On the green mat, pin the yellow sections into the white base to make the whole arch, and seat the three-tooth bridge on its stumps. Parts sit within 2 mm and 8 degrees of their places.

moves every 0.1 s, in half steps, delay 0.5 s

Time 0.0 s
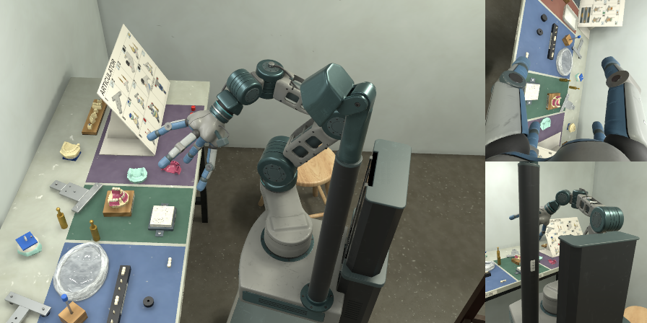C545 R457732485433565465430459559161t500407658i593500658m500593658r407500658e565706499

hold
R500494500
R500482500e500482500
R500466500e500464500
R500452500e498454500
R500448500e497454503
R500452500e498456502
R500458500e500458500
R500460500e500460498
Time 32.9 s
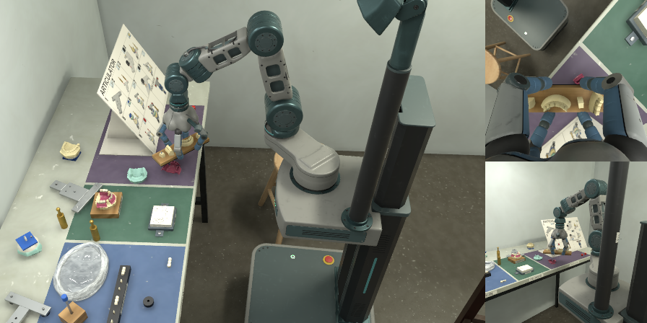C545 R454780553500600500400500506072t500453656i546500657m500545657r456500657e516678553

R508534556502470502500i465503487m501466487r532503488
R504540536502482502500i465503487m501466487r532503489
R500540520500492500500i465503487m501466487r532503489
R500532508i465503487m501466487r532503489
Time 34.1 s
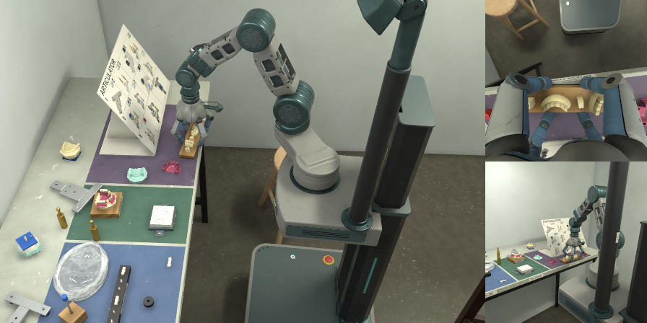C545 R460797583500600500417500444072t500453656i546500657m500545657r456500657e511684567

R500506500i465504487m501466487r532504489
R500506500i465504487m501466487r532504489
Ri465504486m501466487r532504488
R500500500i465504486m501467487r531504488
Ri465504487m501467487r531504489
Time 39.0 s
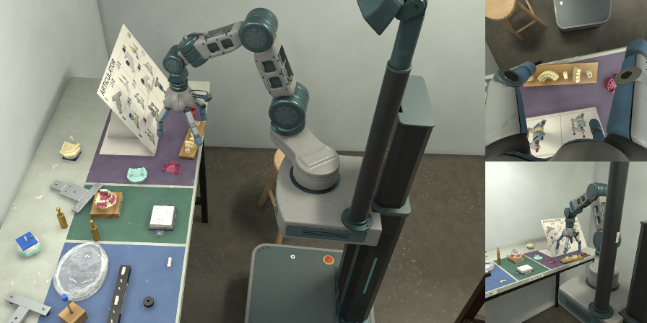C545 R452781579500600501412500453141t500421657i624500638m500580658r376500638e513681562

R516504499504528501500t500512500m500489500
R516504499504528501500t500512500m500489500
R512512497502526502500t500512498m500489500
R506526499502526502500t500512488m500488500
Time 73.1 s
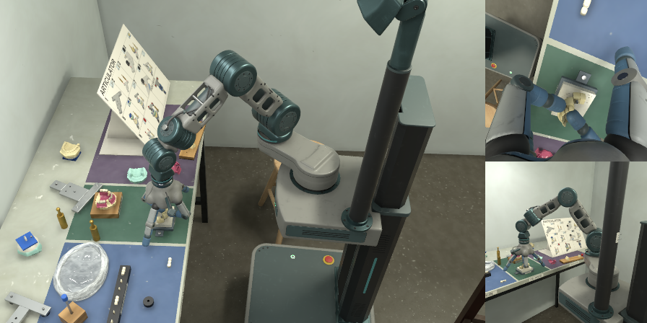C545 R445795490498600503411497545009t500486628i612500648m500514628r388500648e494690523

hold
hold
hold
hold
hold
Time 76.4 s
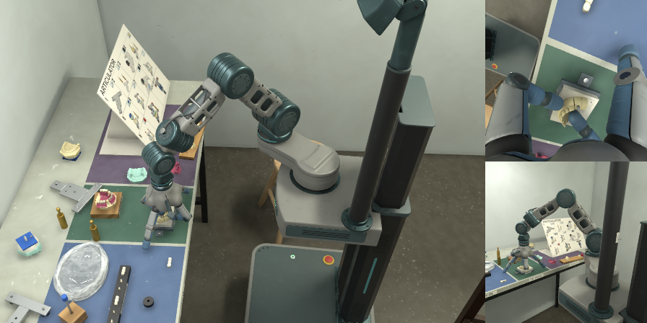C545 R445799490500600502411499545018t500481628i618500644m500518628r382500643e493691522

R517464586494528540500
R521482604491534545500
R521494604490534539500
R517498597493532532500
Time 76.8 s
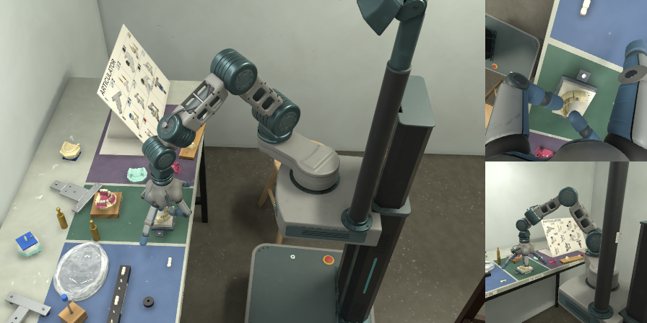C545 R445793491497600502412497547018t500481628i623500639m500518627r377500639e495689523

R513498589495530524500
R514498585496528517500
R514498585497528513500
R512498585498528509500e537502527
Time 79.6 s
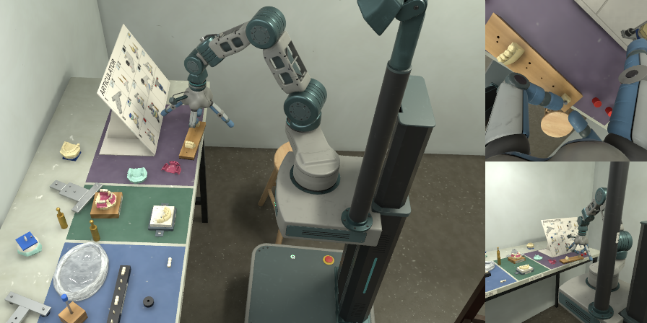C545 R463795599495600501519500598018t500481628i624500638m500518627r376500638e518686575

R500524498
R500526500
R500520500
hold
hold
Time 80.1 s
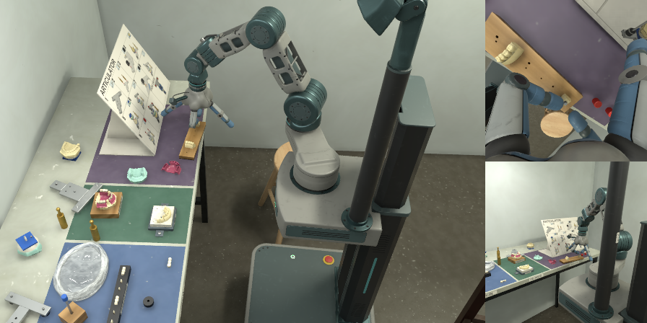C545 R463797599495600501519500598018t500481628i624500638m500518627r376500638e518687575

hold
Rt500505500m500495500
hold
Rt500505500m500495500
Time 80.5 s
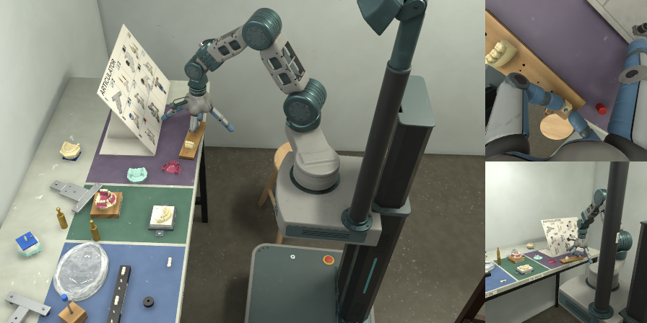C545 R463801599495600501519500598018t500481628i624500638m500518627r376500638e515688576

Rt500505500m500495500
Rt500501500m500499500
Rt500501498i498500502m500498498r502500502
Ri496500504m500498497r505500504
Ri494500505r506500505
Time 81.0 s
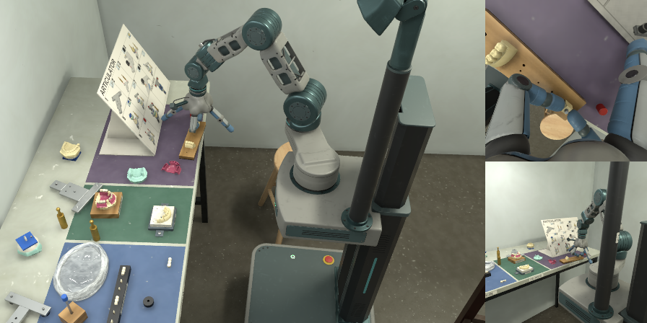C545 R463801599495600501519500598010t500486628i624500638m500514627r376500638e516688576

Ri493500506r505500504
R500500500r507500505
Ri494500504
R500494500
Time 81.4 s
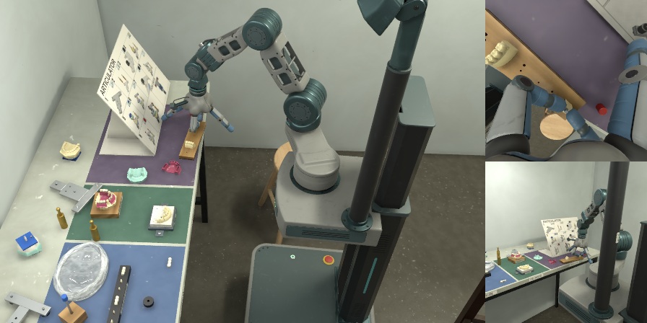C545 R463801599495600501519500598008t500487628i623500639m500514628r377500639e516688576

R500478498
R498462490501500506500i498500501r502500502e530486489
R495450466507500515500e549474471
R491450441513498524500
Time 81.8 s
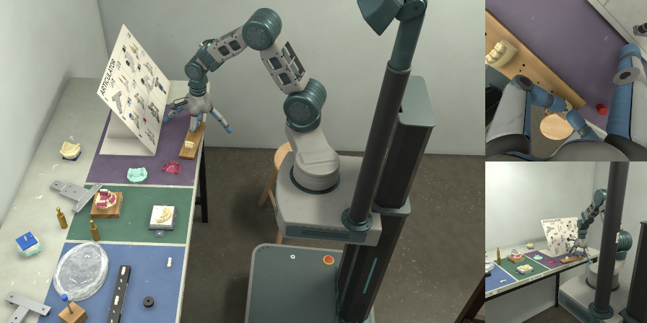C545 R463801599495600501519500598008t500487628i616500645m500514627r385500645e516688576

R484462409517496531500
R479476392517496533500
R478486390513496532500
R479490396508494527500
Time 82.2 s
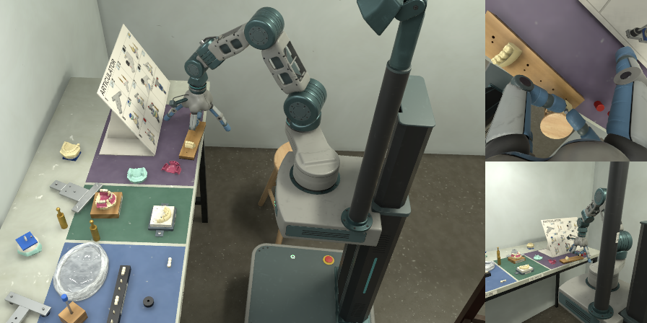C545 R462796597492600503519499598008t500487628i612500647m500514627r388500647e522685573

R481494404502494520500
R482496410499496515500
R481496412496496511500
R481496414493494508500
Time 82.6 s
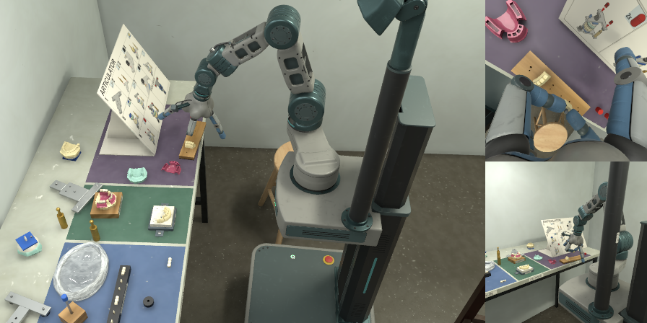C545 R458788578470594514518491598008t500487628i611500648m500514627r389500648e531679561

R482496418493494506500
R482494418493494504500
R482492416492496500500
R482490416493496495500
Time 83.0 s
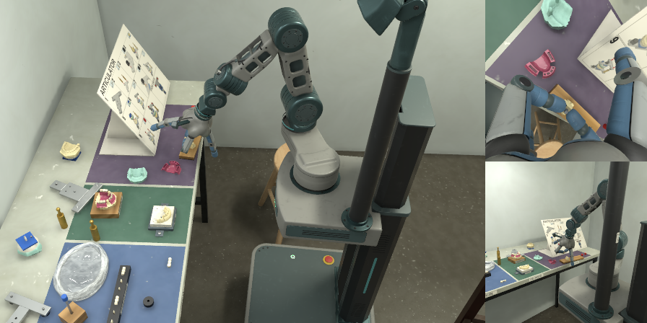C545 R453786558456589515516492598008t500487628i611500648m500514627r389500648e531677555

R480490416492494493500
R479490414492494490500
R478490409493496485500
R474490401495496479500
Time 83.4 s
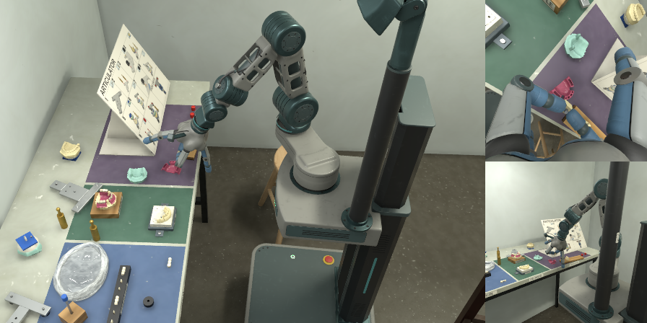C545 R449785542452587509513497599008t500487628i611500648m500514627r389500648e528678551

R473492393498496472500e435524447
R472496391499496467500
R476504397501496465500
R477514411501496467500
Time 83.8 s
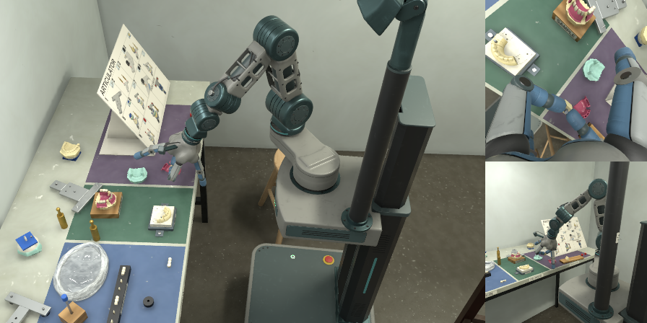C545 R445783524456590503509502600008t500487628i611500648m500514627r389500648e522678546

R482532434503496475500
R490540461501498484500
R496542482
R499532496
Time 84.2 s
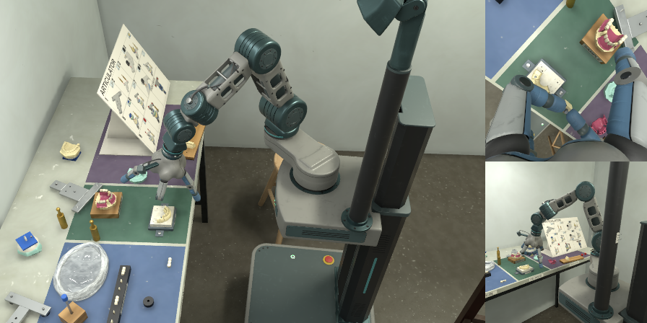C545 R439782499478598499507502600008t500487628i611500648m500514627r389500648e504684531

R500516502500500500500
R500504500
hold
hold
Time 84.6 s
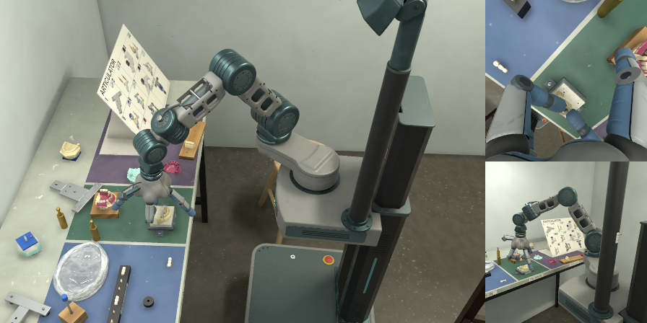C545 R436788487494600501505500600008t500487628i611500648m500514627r389500648e493690522

R500506500
R498514500
R498516500
R500512500
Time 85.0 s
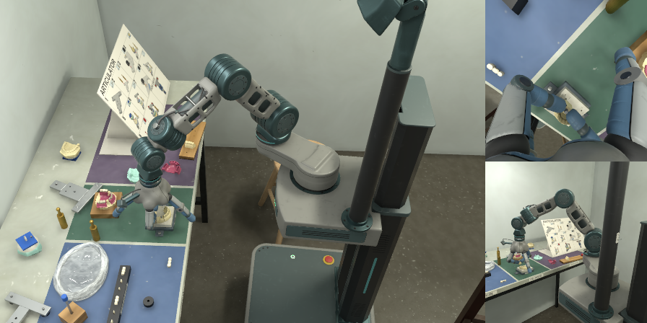C545 R436792486495600501505500600008t500487628i611500648m500514627r389500648e491691521

hold
hold
hold
hold
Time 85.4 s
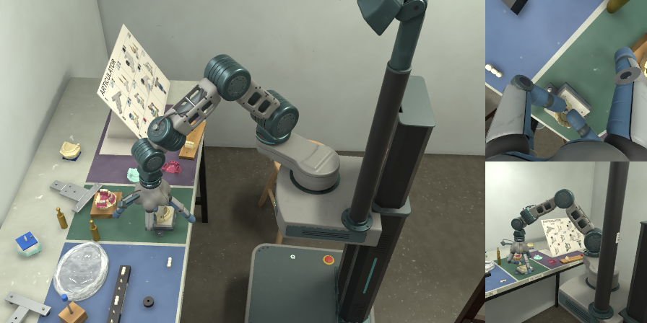C545 R436794486495600500505500600008t500487628i611500648m500514627r389500648e490692520

hold
R500504502
R500506502
hold
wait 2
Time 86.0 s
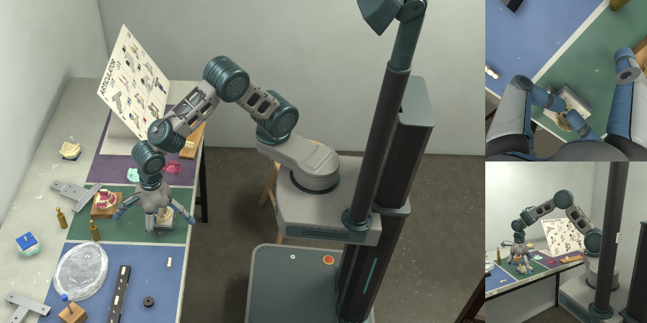C545 R436795486495600500505500600008t500487628i611500648m500514627r389500648e490692520

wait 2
R500502500
R500504500
R500506500
R500506500
R500506500
R500506500
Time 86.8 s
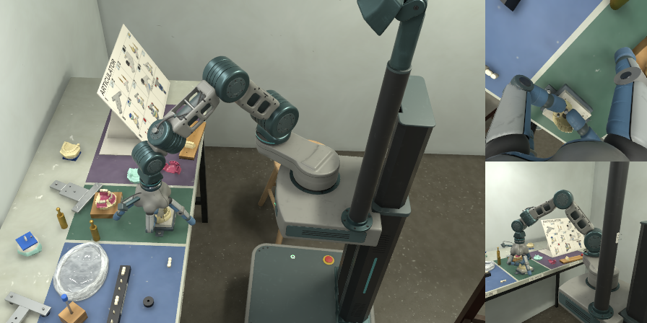C545 R436796486495600500505500600008t500487628i611500648m500514627r389500648e490693520

R500506500
R500508500
hold
hold
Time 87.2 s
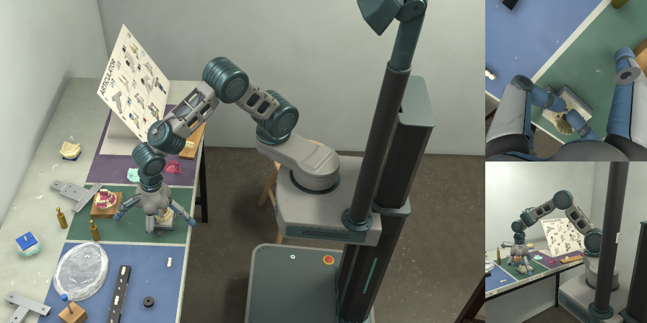C545 R436797486495600500505500600008t500487628i611500648m500514627r389500648e489693520

R500500500
hold
hold
hold
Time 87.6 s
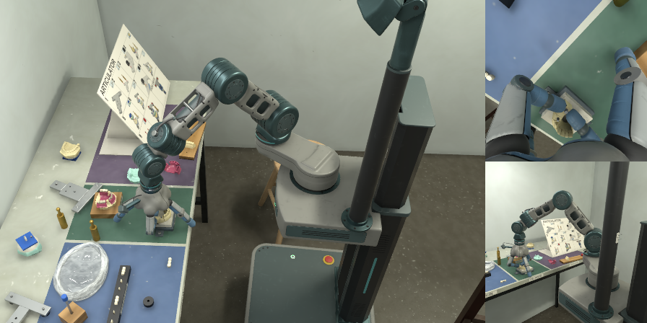C545 R436799486495600500505500600008t500487627i611500648m500514627r389500648e489694519

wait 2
Rt500501500m500499499
Rt500500499m500500499
Rt500498500m500502500
Rt500495500m500504500
Rm500504500
Ri504500497r496500497
Ri508500495r492500494
Ri510500493r490500492
R500490500i508500494m500500501r492500493
R500474500i505500496r495500495
R504458511499500504500r497500497
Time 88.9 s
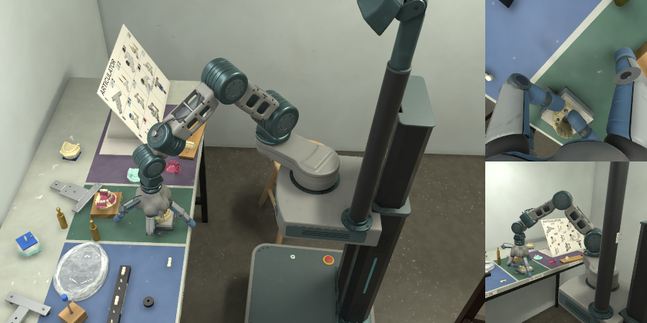C545 R436799486495600500505500600017t500482627i611500648m500517627r389500648e489694519

R510446528499502513500i502500498
R519450557497506523500r499500499
R529468586495508532500
R534484607495508534500
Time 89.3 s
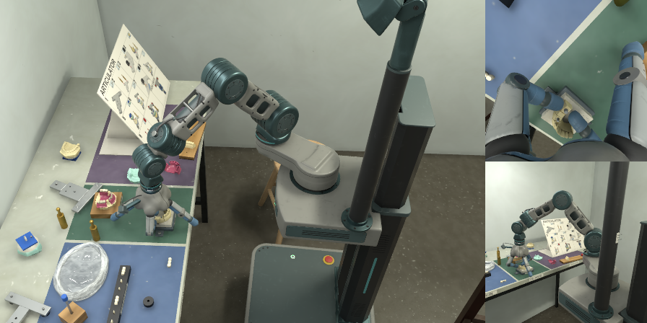C545 R436797486495600500505500600018t500482627i622500640m500518627r379500641e490693520

R533490614498510529500
R528494609500512520500
R524496603503512512500
R524498599505512505500
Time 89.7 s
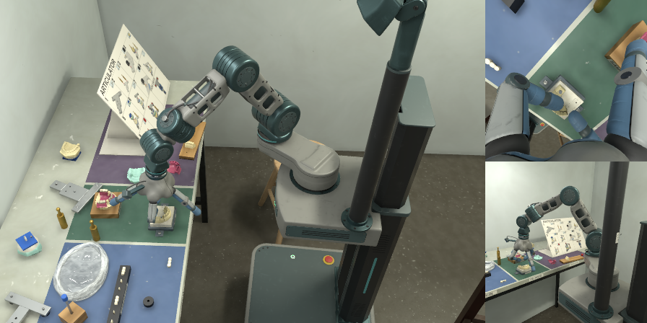C545 R438787495483598499508502600018t500482627i624500638m500518628r376500638e504684531

R523498595506512501500
R522502593503512495500
R522504593502510491500
R521502596499510486500
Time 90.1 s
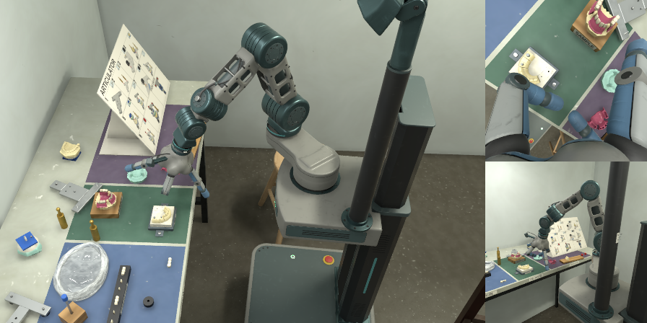C545 R444785515465594499513506599018t500482627i624500638m500518628r376500638e516680542

R522500600493510479500
R522502602488510474500
R521504598486510472500
R517516580486508474500e472520541
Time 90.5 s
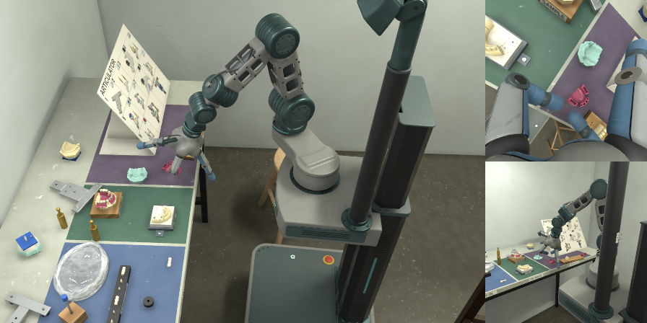C545 R449785536464593505522503598018t500482627i624500638m500518628r376500638e525678550

R510534557488506480500
R507544533494504489500
R503542512497502497500
R500528500
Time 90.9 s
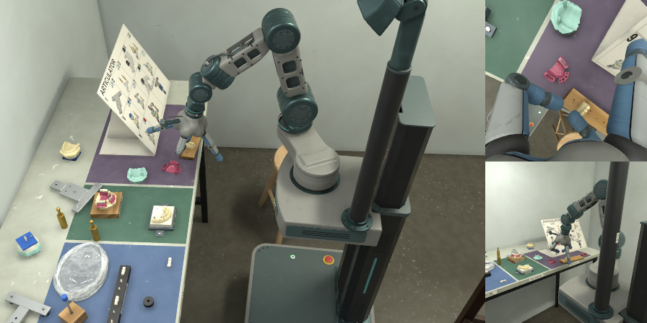C545 R455786557477597503529504596018t500482627i624500638m500518628r376500638e527678558

R500512500500500500500
hold
R500500500
hold
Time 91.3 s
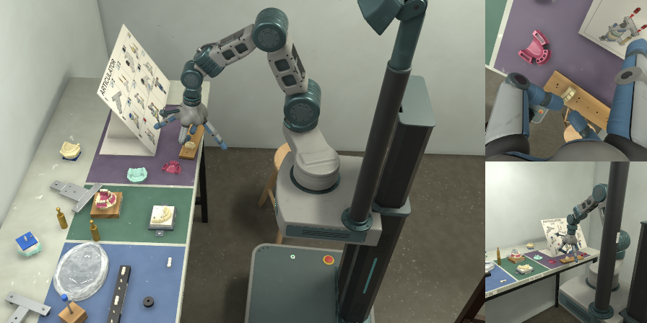C545 R458792570492600495534508594018t500482627i624500638m500518628r376500638e520683565

hold
R500512500
R500524498
R500526498
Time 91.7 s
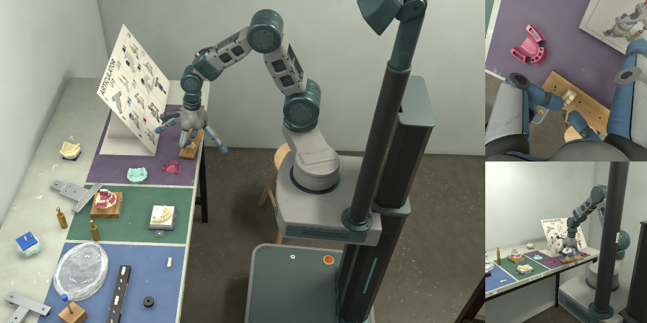C545 R458796570492600494534508594018t500482627i624500638m500518628r376500638e517684566

R500522500
hold
R500504500
hold
hold
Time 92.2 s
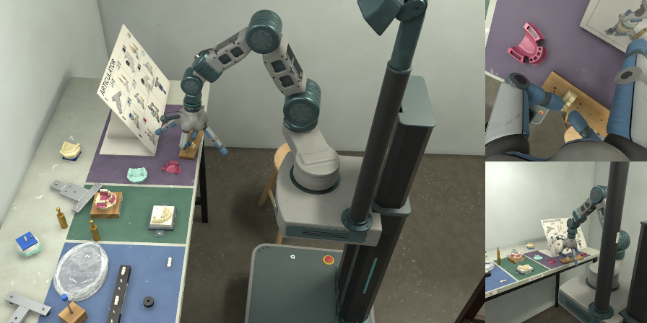C545 R458798570492600494534508594018t500482627i624500638m500518628r376500638e516685566

Rt500505500m500495500
hold
Rt500505500m500495500
Rt500505500m500495500
Rt500501499m500498498r501500501
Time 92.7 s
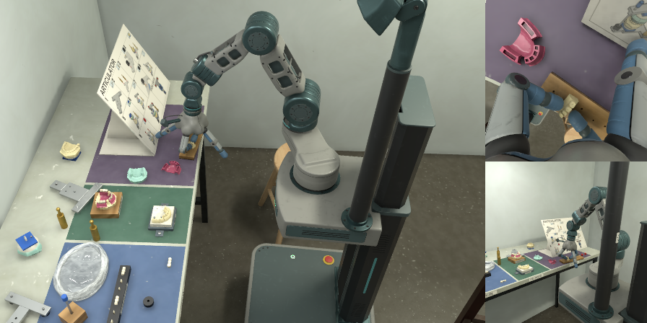C545 R458801570492600494534508594018t500482627i624500638m500518628r376500638e514686566

Ri497500503m500498497r505500504
Ri495500504r506500505
Ri495500504r507500506
Ri496500504r506500505
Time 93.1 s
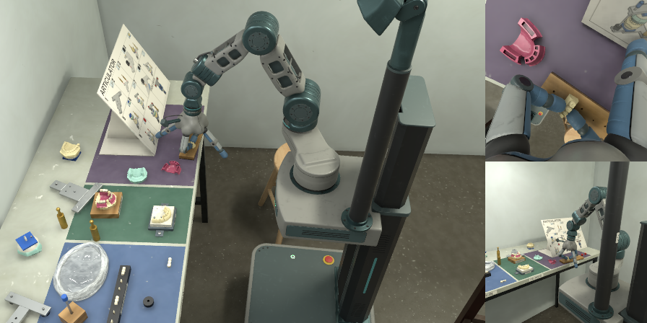C545 R458801570492600494534508594008t500487628i624500638m500514629r376500638e514686566

Ri493500505m500499499r506500504
hold
R500496500
R500482500i498500502m500498499r501500501
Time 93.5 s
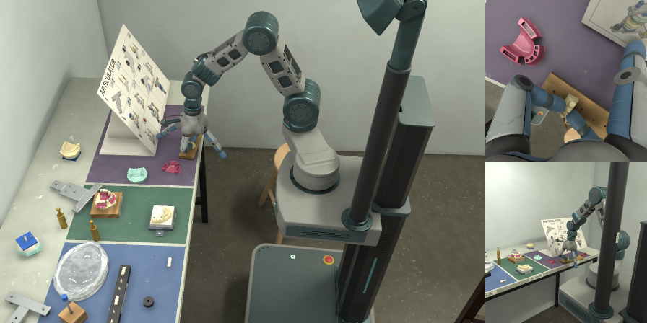C545 R458801570492600494534508594008t500486628i620500641m500514627r381500642e514686566

R499464494502500502500r501500501
R493452469508498509500i499500501
R488450437512498516500i502500498
R484462407515496521500t500502499i503500497
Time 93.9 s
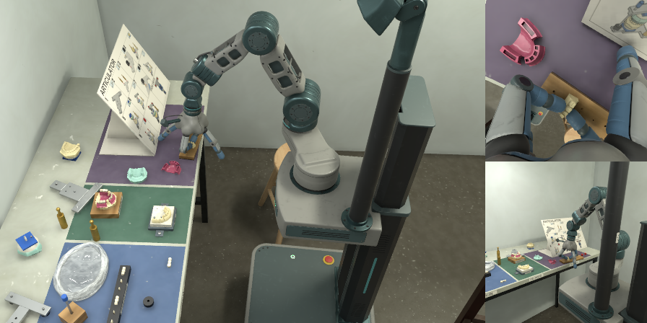C545 R458801570492600494534508594009t500486627i613500647m500514627r387500647e514686566

R480478390516496525500i501500499
R477484382509494521500i498500502
R475482385501494514500
R476484391497494507500
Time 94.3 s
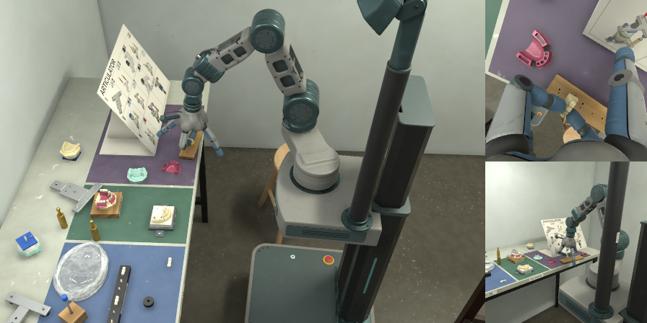C545 R457793566488599498534506594008t500486627i612500648m500513628r388500648e519683563

R478486390494492501500i503500498
R475488387492492491500i505500496
R473488385493492485500e449516456
R470490388491492479500e439522454
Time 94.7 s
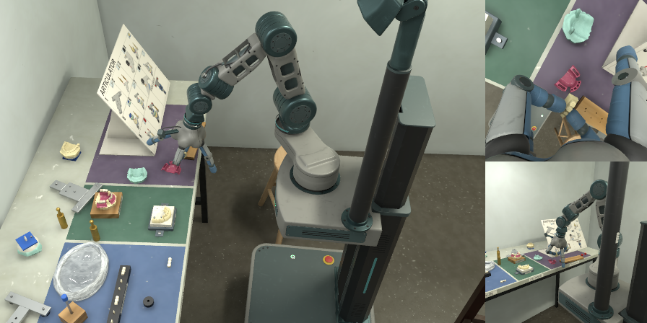C545 R451787540471596505529504596008t500487628i613500648m500514628r388500648e523678551

R470492398491494475500
R471512424493496477500
R478534447494496483500
R490542473496496491500
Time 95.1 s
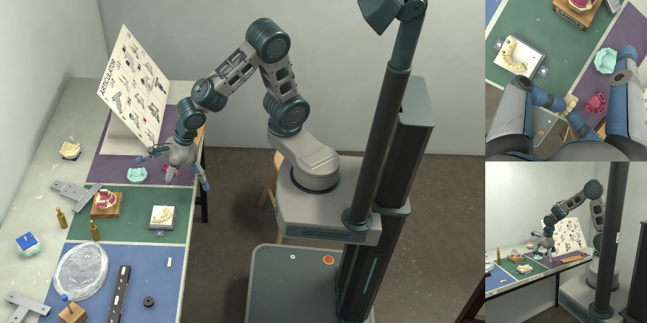C545 R446785519474597500525507597008t500487628i615500646m500514628r388500648e517679545

R496536493
R500522500498500500500
hold
hold
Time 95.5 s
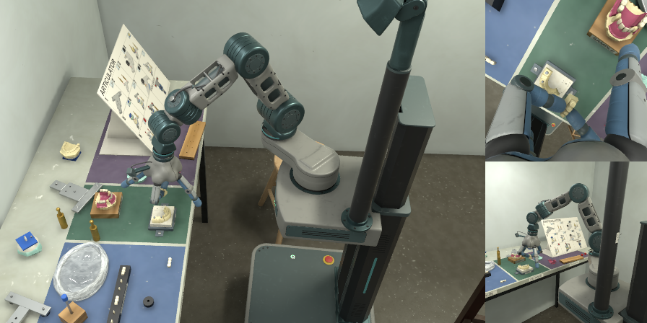C545 R440787498492599494522508597008t500487628i617500644m500514628r388500648e500685533

hold
hold
R500506500506506499500
R500514500510512498500
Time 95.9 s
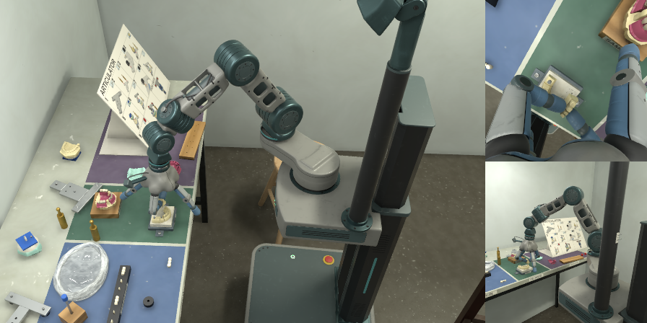C545 R440792497493599492522509597008t500487628i617500644m500514628r388500648e497687531

R498514498508510498500
R500510500
R500506502
hold
hold
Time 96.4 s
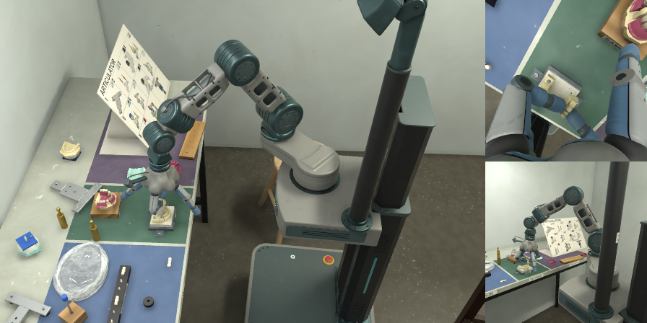C545 R440793498493600494523508597008t500487628i617500644m500514628r388500648e496688531

hold
hold
R500500500502500500500
R500502500
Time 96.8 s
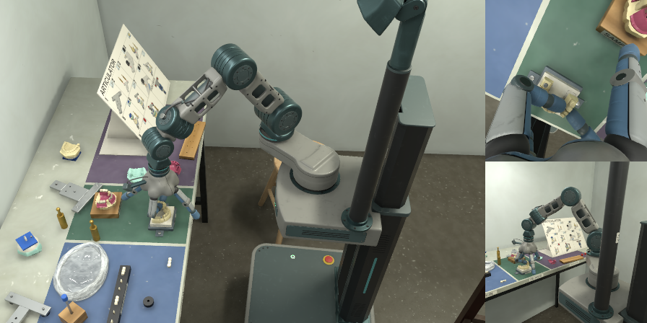C545 R440795497494600498527504596008t500487628i617500644m500514628r388500648e495689528

hold
R500502500
hold
hold
hold
